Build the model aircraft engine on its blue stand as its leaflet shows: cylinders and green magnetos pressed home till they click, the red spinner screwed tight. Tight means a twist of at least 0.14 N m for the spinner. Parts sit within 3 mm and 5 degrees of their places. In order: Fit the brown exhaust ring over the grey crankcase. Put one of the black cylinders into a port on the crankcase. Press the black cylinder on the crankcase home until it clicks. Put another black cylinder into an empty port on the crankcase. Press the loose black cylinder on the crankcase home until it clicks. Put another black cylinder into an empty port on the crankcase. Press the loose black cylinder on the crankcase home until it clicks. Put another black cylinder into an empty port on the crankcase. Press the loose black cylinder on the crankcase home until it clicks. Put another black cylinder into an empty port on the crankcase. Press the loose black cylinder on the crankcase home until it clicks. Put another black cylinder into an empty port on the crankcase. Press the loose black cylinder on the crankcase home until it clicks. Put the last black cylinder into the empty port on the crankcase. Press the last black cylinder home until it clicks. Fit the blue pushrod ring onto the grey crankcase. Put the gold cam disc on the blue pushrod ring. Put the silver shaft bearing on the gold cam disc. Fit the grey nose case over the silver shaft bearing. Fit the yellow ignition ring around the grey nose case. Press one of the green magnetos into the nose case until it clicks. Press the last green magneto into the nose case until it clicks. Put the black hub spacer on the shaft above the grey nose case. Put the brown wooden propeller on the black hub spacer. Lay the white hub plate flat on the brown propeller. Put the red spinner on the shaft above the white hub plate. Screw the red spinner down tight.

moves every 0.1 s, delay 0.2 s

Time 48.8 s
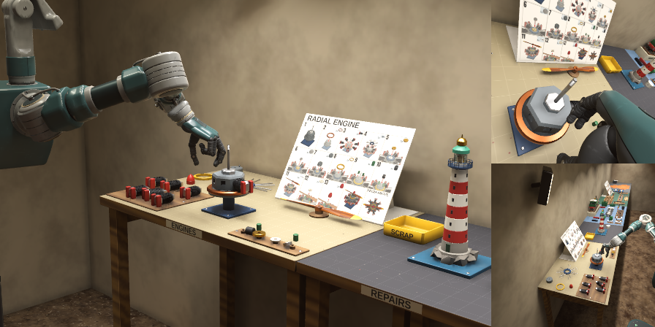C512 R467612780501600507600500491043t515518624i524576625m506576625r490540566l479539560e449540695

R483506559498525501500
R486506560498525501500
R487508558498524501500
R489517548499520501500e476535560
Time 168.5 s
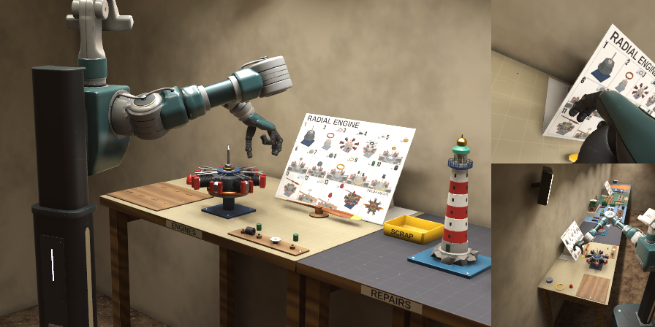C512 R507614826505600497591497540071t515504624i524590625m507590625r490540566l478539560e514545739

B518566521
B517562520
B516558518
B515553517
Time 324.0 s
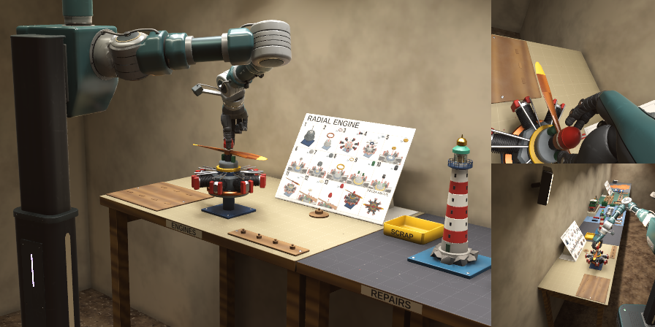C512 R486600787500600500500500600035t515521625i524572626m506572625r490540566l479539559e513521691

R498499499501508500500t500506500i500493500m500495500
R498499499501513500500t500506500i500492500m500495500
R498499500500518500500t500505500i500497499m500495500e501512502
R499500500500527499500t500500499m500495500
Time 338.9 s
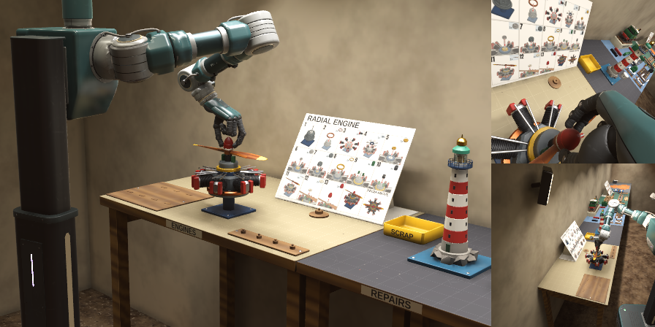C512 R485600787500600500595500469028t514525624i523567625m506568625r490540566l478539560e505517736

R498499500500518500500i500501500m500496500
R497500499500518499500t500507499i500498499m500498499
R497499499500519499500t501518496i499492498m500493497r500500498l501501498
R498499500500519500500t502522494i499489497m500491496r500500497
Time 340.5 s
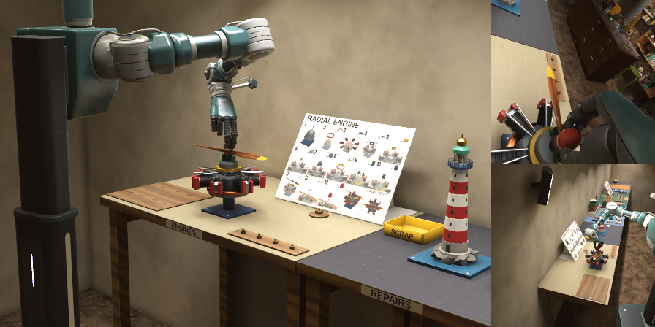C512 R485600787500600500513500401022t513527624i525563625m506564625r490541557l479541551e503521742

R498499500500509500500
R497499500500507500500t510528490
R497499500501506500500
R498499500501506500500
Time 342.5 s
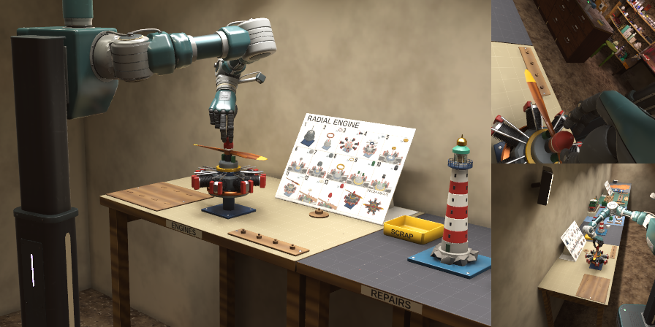C512 R485595787500600500489499401026t512525624i525566626m505567626r490543556l478542551e504521740

R475458482t501485500i499516500m501517500r500499504
R468465475t501488500i500513499l501497504
R466472474r500498503l501498503
R471480479i500503500r500498503l501499503
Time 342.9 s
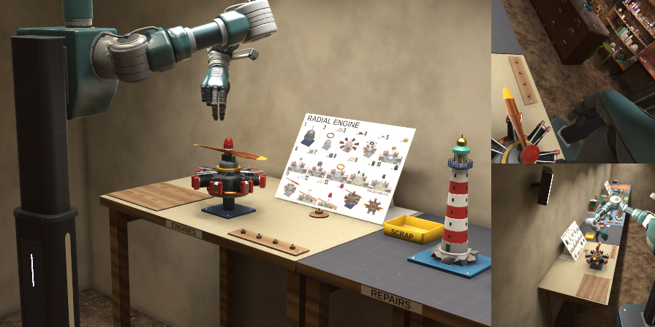C512 R478575782500600500489500401061t514509624i524585626m506585626r490541561l478540555e503509735

R479487486r500499503
R489494493
R496498497r500501501l500500501
R499500499500500500500r500501501
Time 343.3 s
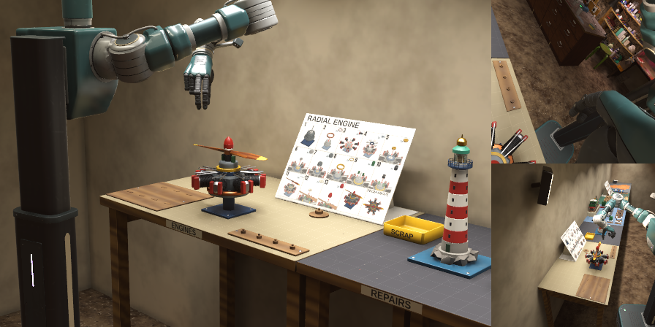C512 R468568773500600500489500401070t515504624i524590626m506589626r491539564l479539559e504504731

hold
Rr499500501
hold
hold
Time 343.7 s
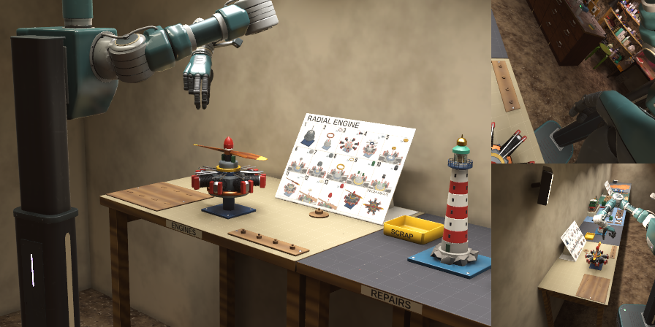C512 R468568773500600500489500401070t515504624i524590626m506589626r491540565l479539560e504504730

hold
hold
hold
hold
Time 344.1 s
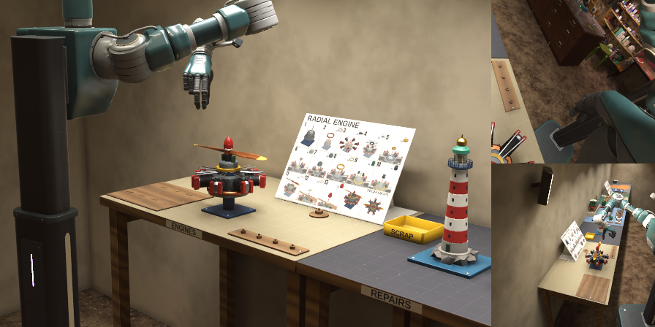C512 R468568773500600500489500401070t515504624i524590626m506589626r490540566l479539560e504504730

hold
hold
hold
hold
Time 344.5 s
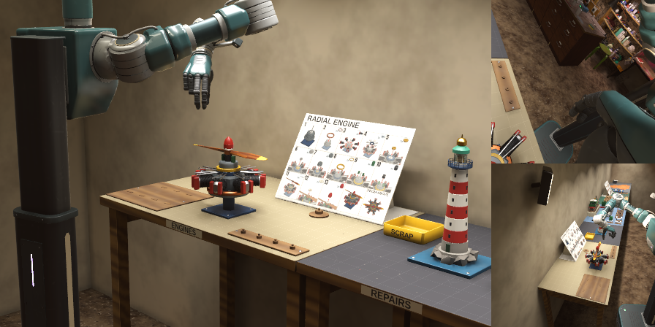C512 R468568773500600500489500401070t515504624i524590626m506589626r490540566l479539560e504504730

done
